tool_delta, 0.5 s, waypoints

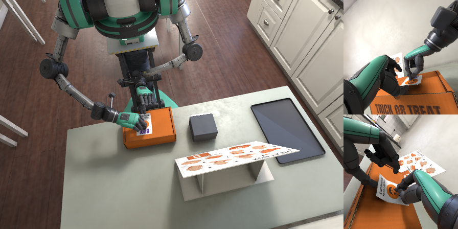R -168 835 437, 43 90 -8, 89 -44 -13, 0, tips 15 47 119, 23 47 125, 6 47 123, -10 42 58, -21 41 52. L -170 808 505, 8 51 -86, -38 81 45, 32, tips 15 -12 124, 15 -73 125, 6 -44 73, -10 -40 66, -22 -40 58. Base. Camera 927, -3 86 52, 100 4 0

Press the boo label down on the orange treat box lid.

R501499501500500500500t504523487i496485492m498486491r500501498l500501498 L495502473496500516490t499490500i500501500m500500500r500500500l501501501 B500500500
